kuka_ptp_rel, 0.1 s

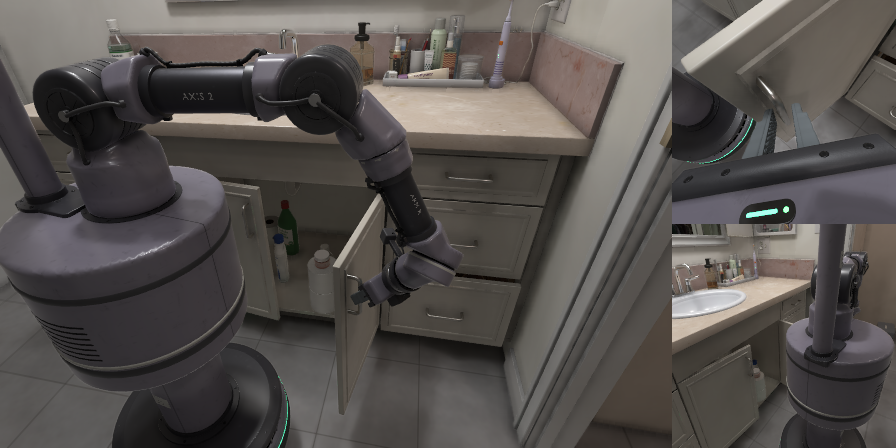R joints 79 80 74 -131 -72 39, 214 -361 460, 32 55 -77, 87 -50 1, 24. Torso joints 12. Camera -365 -531 1043, 78 31 -55, 35 -94 -3

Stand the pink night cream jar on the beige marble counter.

PTP_REL {A1 1.64, A2 -2.65, A3 2.21, A4 0.32, A5 -0.26, A6 -0.28}
GRIP(63.8)
